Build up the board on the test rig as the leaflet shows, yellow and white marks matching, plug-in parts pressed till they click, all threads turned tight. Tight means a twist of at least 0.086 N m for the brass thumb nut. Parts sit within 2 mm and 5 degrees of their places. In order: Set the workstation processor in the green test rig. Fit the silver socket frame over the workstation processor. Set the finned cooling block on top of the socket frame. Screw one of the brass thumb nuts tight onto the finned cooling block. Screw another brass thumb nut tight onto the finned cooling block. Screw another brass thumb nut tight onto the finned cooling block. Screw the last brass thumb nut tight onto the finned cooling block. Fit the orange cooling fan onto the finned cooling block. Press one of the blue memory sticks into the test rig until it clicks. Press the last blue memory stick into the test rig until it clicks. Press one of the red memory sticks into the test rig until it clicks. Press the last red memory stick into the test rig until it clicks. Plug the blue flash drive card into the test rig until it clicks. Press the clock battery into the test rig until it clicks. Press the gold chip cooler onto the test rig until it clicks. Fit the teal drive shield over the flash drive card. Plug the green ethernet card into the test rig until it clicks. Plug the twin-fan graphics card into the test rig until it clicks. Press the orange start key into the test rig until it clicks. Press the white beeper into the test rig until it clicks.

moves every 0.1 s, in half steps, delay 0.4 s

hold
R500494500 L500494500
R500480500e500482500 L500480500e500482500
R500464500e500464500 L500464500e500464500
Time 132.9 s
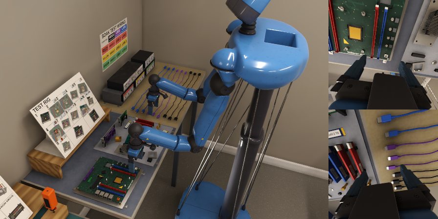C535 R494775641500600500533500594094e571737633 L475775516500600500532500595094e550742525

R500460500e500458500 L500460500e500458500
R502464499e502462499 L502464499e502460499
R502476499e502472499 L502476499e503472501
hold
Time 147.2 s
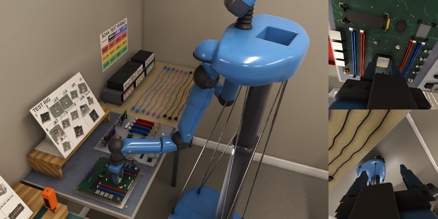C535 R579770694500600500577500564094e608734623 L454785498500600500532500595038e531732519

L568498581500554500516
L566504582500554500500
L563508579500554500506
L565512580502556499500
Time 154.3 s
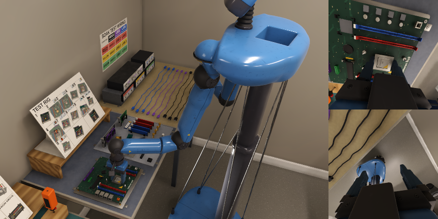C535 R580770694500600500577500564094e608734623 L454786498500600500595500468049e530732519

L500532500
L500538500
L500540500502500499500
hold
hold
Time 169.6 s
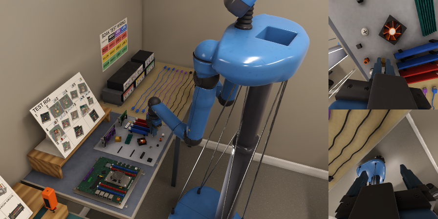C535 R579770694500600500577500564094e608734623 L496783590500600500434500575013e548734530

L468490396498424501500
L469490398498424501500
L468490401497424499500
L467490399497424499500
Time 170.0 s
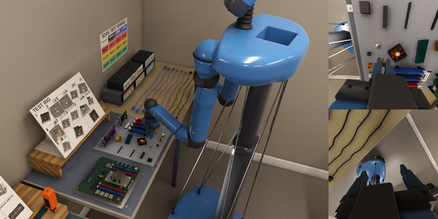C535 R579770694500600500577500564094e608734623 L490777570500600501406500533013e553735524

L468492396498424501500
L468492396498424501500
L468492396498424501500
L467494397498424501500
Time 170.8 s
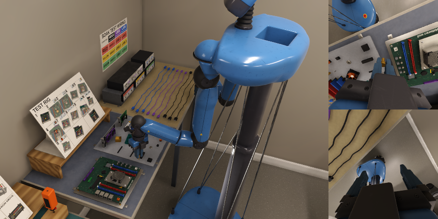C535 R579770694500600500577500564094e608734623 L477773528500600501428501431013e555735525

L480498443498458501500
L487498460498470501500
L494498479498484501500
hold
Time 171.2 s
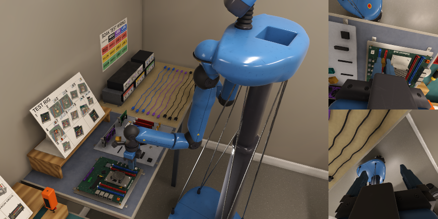C535 R579770694500600500577500564094e608734623 L471773507501600501472501404013e547734524

L500498500
hold
hold
hold
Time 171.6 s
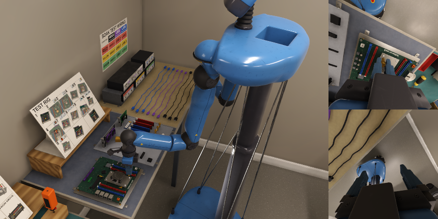C535 R579770694500600500577500564094e608734623 L468772500500600500491500400013e542734522

hold
L502512499
L502524499
L502524499
L502518499
L500510500
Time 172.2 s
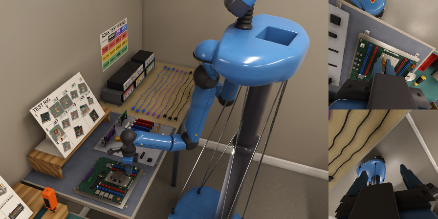C535 R579770694500600500577500564094e608734623 L468773500500600500490500400013e542734522

hold
hold
L498504501500548500500
L498504501500598500500
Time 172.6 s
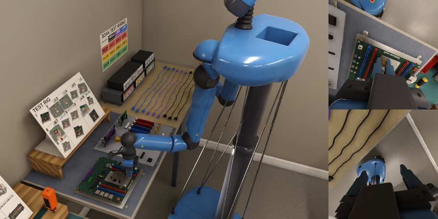C535 R579770694500600500577500564094e608734623 L469777500500600500490500400013e543734522

L498502501500614500500
L499502503500614500500
L499502503500616500500
L501502502500616500500
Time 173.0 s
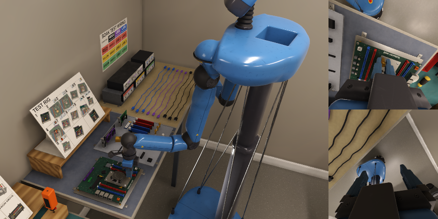C535 R580770694500600500577500564094e608734623 L468777500500600500466500406013e543734522

L501502502500616500500
L501502504500616500500
L501502504502614499500
L501502504502614499500
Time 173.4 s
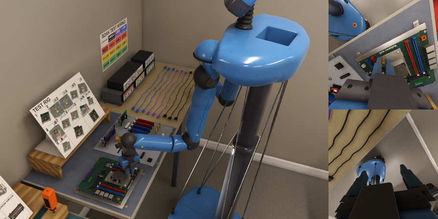C535 R579770694500600500577500564094e608734623 L468777500500600500410500456013e543734522

L503502503500616500500
L503502503500616500500
L503502503500616500500
L503502503500616500500
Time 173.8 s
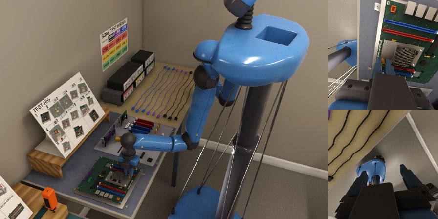C535 R579770694500600500577500564094e608734623 L468777500500600500414500550013e543734522

L505502502500616500500
L504502500500616500500
L504502500500614500500
L504502500500616500500
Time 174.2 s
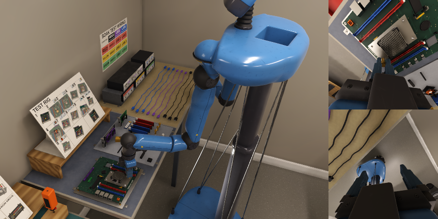C535 R579770694500600500577500564094e608734623 L468777500500600500473500596013e543734522

L504502500500616500500
L504502499500616500500
L504500499500616500500
L502500499500614500500
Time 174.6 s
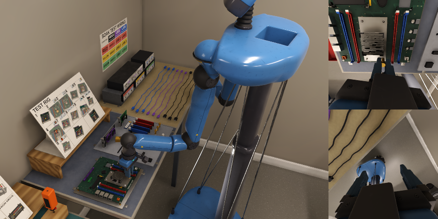C535 R579770694500600500577500564094e608734623 L468777500500600500557500582013e543734522

L502500499500614500500
L501500497500616500500
L501500497500614500500
L499500498501606502500
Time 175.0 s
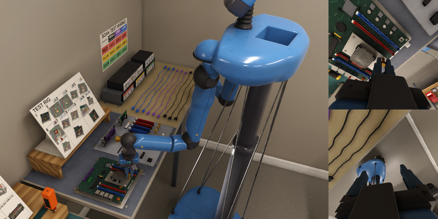C535 R579770694500600500577500564094e608734623 L468777500500600500600500508013e543734522

L499500498501566502500
hold
hold
L500500500501500502500
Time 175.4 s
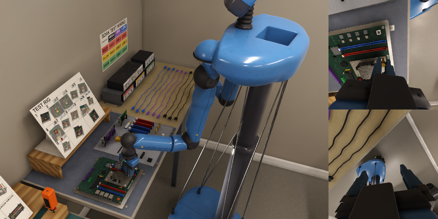C535 R579770694500600500577500564094e608734623 L468777500501600500562500422013e543734522

L500500500500500500510
L500500500500500500505
hold
hold
hold
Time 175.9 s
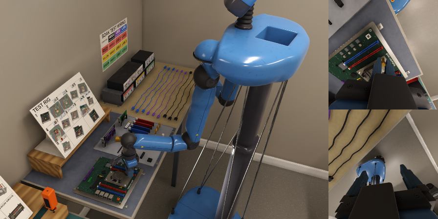C535 R579770694500600500577500564094e608734623 L468777500501600500546500411013e543734522

hold
L500500500501492502500
L500500500500452500500
L499500498500408500500
L499500498500388500500
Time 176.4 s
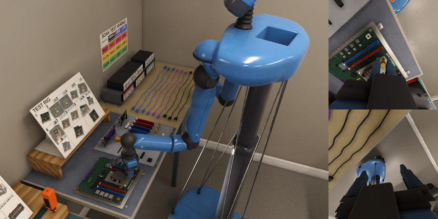C535 R579770694500600500577500564094e608734623 L468777500501600500546500411018e543734522

L500500500500384500500
L500498500500384500500
L500498500500384500500
L500500500499386498500
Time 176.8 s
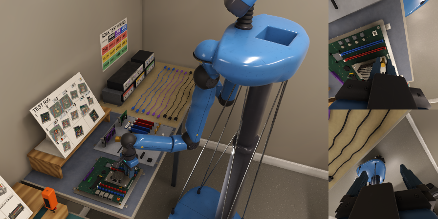C535 R579770694500600500577500564094e608734623 L468777500500600500582500442018e543734522

L500500500499384498500
L500498500500384500500
L500500500500384500500
L500500500500386500500
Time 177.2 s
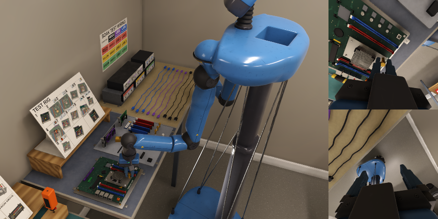C535 R579770694500600500577500564094e608734623 L468777500500600500596500527018e543734522

L500500500500386500500
L500500500500384500500
L500500500500384500500
L500498500500384500500
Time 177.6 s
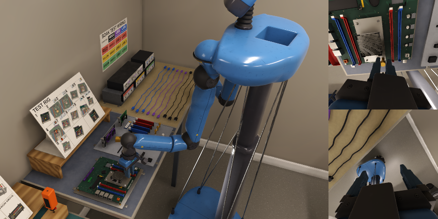C535 R579770694500600500577500564094e608734623 L468777500500600500539500592018e543734522

L500498500500384500500
L500500500500386500500
L500500500500386500500
L500500500500386500500
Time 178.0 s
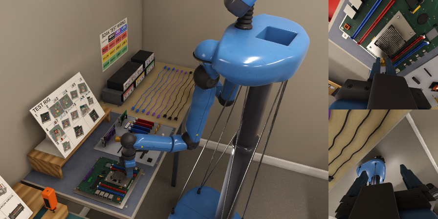C535 R579770694500600500577500564094e608734623 L468777500500600500464500593018e543734522

L500500500500384500500
L500500500500384500500
L500500500500384500500
L500500500500384500500
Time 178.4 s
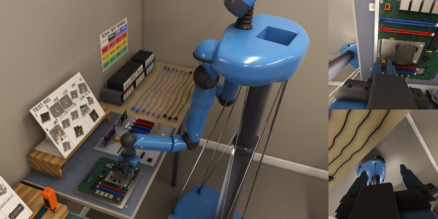C535 R579770694500600500577500564094e608734623 L468777500500600500405500531018e543734522

L502498499500392500500
L502498499500434500500
L500500500500478500500
hold
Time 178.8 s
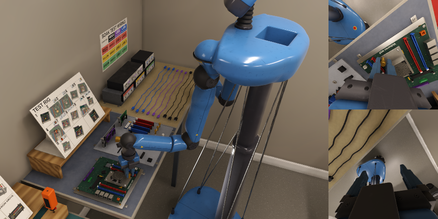C535 R579770694500600500577500564094e608734623 L468777500501600500423500436018e543734522

hold
L500500500500502500482
hold
hold
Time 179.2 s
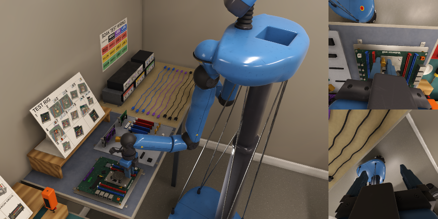C535 R579770694500600500577500564094e608734623 L468777500500600500455500411018e543734522

hold
hold
hold
L500500500500508500500
L500500500500548500500
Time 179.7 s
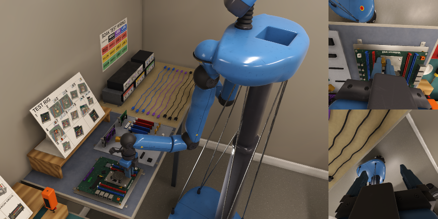C535 R579770694500600500577500564094e608734623 L468777500500600500454500411013e543734522

L500500500500592500500
L500500500501612502500
L500500500501616502500
L500500500500616500500
L500500500500614500500
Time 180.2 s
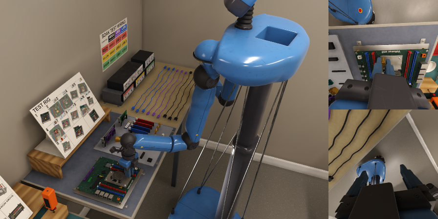C535 R579770694500600500577500564094e608734623 L468777500501600500433500426013e543734522

L500500500501616502500
L500500500501616502500
L500500500500614500500
L500500500500616500500
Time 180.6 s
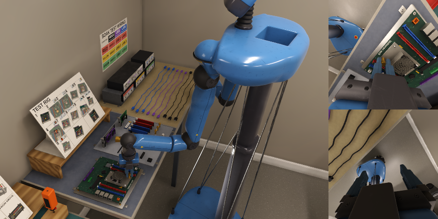C535 R579770694500600500577500564094e608734623 L468777500500600500400500494013e543734522

L500500500500616500500
L500500500500614500500
L500500500500616500500
L500500500500616500500
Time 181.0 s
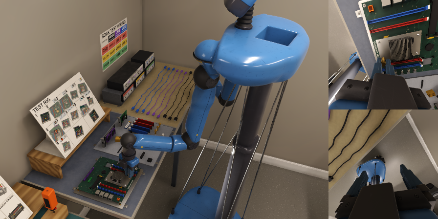C535 R579770694500600500577500564094e608734623 L468777500500600500441500581013e543734522

L500500500500616500500
L500500500500616500500
L500500500500616500500
L500500500500614500500
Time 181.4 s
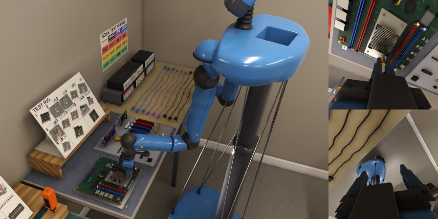C535 R579770694500600500577500564094e608734623 L468777500500600500526500597013e543734522

L500500500500614500500
L500500500500616500500
L500500500500616500500
L500500500502616499500
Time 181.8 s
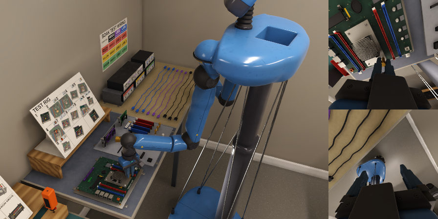C535 R579770694500600500577500564094e608734623 L468778500500600500592500540013e543734522

L500500500500616500500
L500500500500606500500
L500500500500566500500
hold
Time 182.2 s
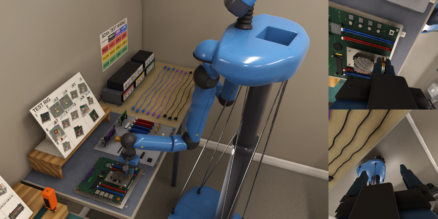C535 R579770694500600500577500564094e608734623 L468778500500600500589500455013e543734522

L500500500500504500500
hold
hold
L500500500500500500510
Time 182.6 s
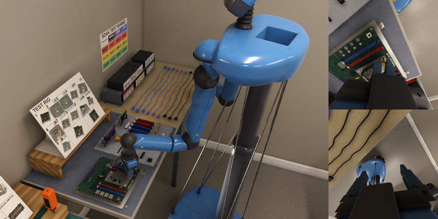C535 R579770694500600500577500564094e608734623 L468778500500600500545500411013e543734522

L500500500500500500505
hold
hold
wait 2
L500498500500492500500
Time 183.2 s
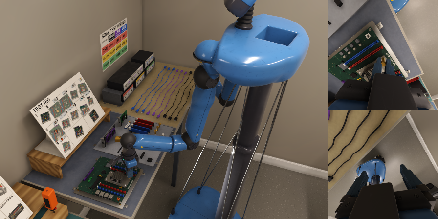C535 R579770694500600500577500564094e608734623 L468778500500600500545500411013e543734522

L502498499500450500500
L500500500500406500500
L500500500500388500500
L500498500500384500500
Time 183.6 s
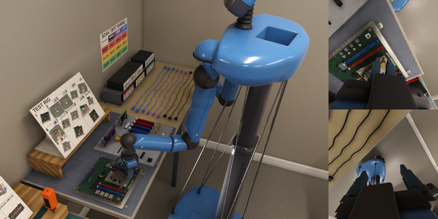C535 R579770694500600500577500564094e608734623 L468778500500600500546500411018e543734522

L500500500500384500500
L500500500500384500500
L500500500500386500500
L500498500500386500500
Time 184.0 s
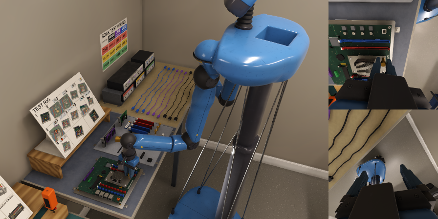C535 R579770694500600500577500564094e608734623 L468777500500600500596500472018e543734522

L502498499500384500500
L500500500500384500500
L500500500500384500500
L500500500500386500500
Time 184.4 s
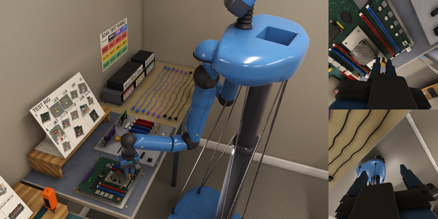C535 R579770694500600500577500564094e608734623 L468778500500600500588500547018e543734522

L500500500502386499500
L500500500502384499500
L500498500500384500500
L500500500500384500500
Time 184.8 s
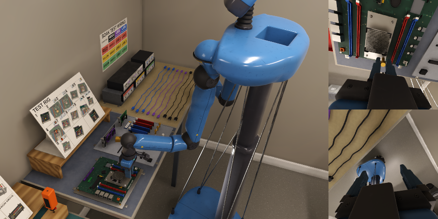C535 R579770694500600500577500564094e608734623 L468777500500600500508500600018e543734523

L500500500500384500500
L502500499500384500500
L500498500500384500500
L500500500500384500500
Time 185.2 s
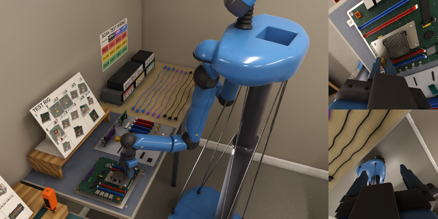C535 R579770694500600500577500564094e608734623 L468777500500600500427500568018e543734522

L500500500500386500500
L500500500500384500500
L500498500500384500500
L500498500500394500500
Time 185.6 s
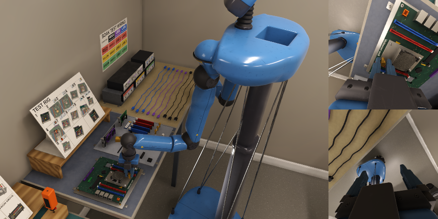C535 R579770694500600500577500564094e608734623 L468777500500600500400500497018e543734522

L500500500500434500500
hold
hold
L502500499500500500500
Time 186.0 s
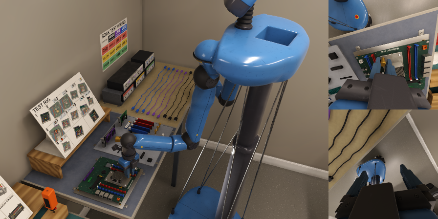C535 R579770694500600500577500564094e608734623 L468777500500600500446500416018e543734522

L502500499500500500482
hold
hold
hold
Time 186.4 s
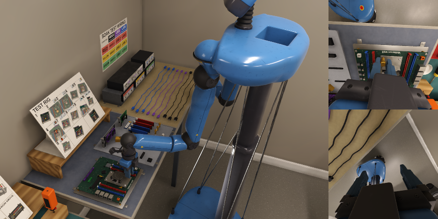C535 R579770694500600500577500564094e608734623 L468777500500600500455500411018e543734522

hold
hold
L500498500500508500500
L500498500500548500500
L500500500500592500500
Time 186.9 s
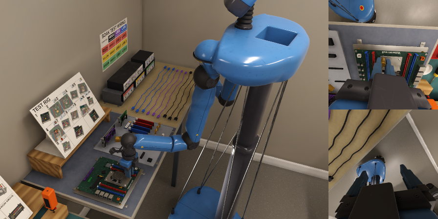C535 R579770694500600500577500564094e608734623 L468778500500600500455500411013e543734522

L500500500500612500500
L500500500500616500500
L500500500500616500500
L500500500500616500500
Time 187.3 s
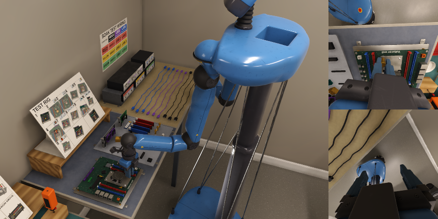C535 R579770694500600500577500564094e608734623 L468778500500600500441500419013e543734522

L500500500500616500500
L501500502500616500500
L501500502500614500500
L501500502500614500500
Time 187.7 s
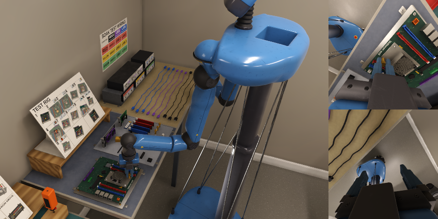C535 R579770694500600500577500564094e608734623 L468778500500600500400500494013e543734522

L500500500500616500500
L500500500500616500500
L500500500500614500500
L502500499500614500500
